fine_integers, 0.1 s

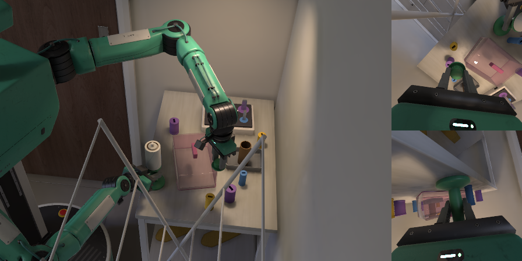R 417 287 54, 12 87 -48, -99 14 0, 29. L 645 337 210, 2 0 -100, -88 47 -1, 31. Base. Camera 1033 -545 1334, -33 61 -72, 86 51 3
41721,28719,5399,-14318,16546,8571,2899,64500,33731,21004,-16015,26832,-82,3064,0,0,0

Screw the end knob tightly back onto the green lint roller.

41724,28704,5416,-14322,16541,8566,94,59853,32644,23519,-17810,25819,-41,2095,10,-13,-3
